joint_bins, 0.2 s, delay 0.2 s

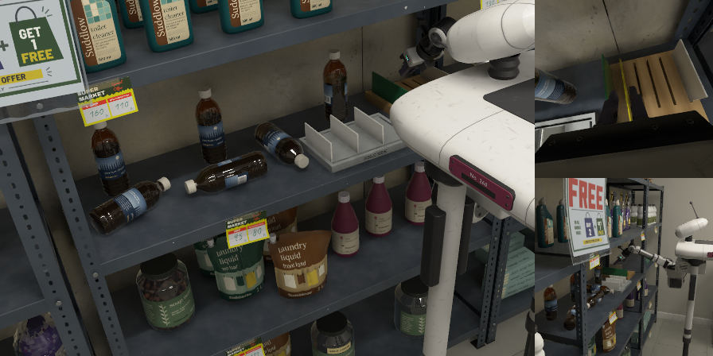R joints 80 92 -66 96 -98 72 17, 812 -281 1118, 69 0 -72, 0 -100 0, 21. Torso joints 624. Base. Camera -581 787 1881, 78 -32 -54, -44 -89 -10

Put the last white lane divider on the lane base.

116 128 129 86 134 125 96 49 128 128 128 128
